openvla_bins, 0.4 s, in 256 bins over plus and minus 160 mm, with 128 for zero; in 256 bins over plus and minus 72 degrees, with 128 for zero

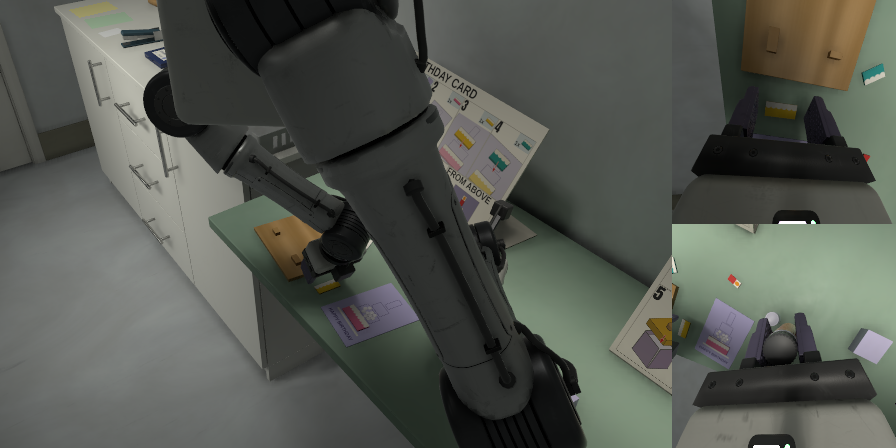R 218 94 994, 24 32 92, 91 25 -32, 28. L -22 79 1164, -25 40 88, 88 -29 38, 58. Base. Camera 825, 0 -79 -62

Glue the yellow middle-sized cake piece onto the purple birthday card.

128 128 128 128 128 128 0 128 129 129 128 128 128 157 128 128 128
